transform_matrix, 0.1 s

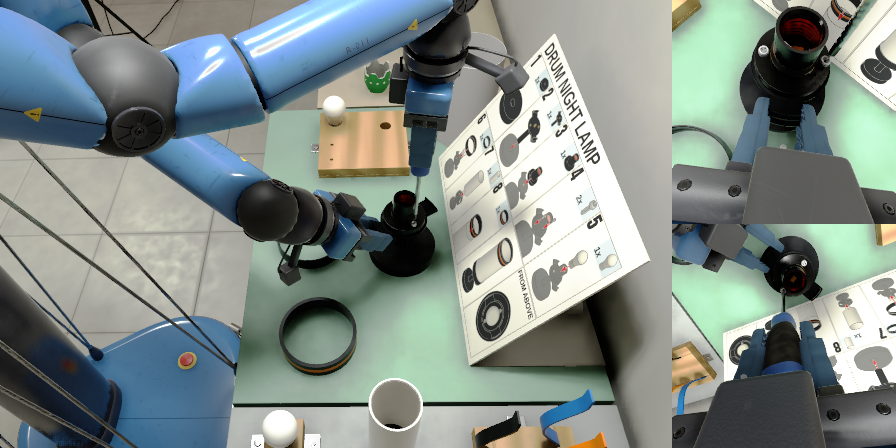R 610 74 1057, -2 1 -100, 19 98 1, 29. L 550 69 881, 61 36 -71, 51 -86 0, 28. Base. Camera 525 -444 1554, -4 62 -78, 100 1 -5
right matrix: -0.981 0.195 -0.021 0.610 0.195 0.981 0.010 0.074 0.022 0.005 -1.000 1.057; gripper: 0.029
left matrix: 0.610 0.505 0.611 0.550 0.353 -0.863 0.361 0.069 0.709 -0.004 -0.705 0.881; gripper: 0.028
base: 0.000 0.000 0.000

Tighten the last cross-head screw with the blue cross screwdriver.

right matrix: -0.980 0.199 -0.021 0.610 0.198 0.980 0.010 0.074 0.022 0.005 -1.000 1.048; gripper: 0.020
left matrix: 0.609 0.506 0.610 0.550 0.356 -0.862 0.360 0.069 0.709 -0.002 -0.705 0.881; gripper: 0.000
